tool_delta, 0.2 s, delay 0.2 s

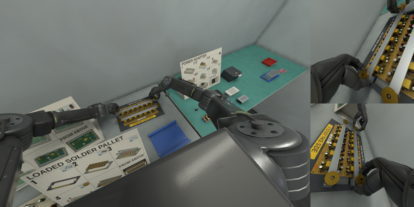R -2 651 496, 0 100 0, -99 0 12, 33, tips 13 17 104, 20 62 106, 5 62 105, -9 34 55, -18 33 49. L -277 650 368, 0 100 -1, -1 -1 -100, 20, tips 14 -24 104, 20 -56 105, 6 -57 105, -8 -34 48, -18 -35 43. Base. Camera 1499, 0 83 56, 100 0 0

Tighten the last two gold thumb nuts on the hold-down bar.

R500501500500500498499t500500500i500500500r500500500l500500500 L499499499501501516485t498490497i499505499m500505498r500500500l500499500 B500500500
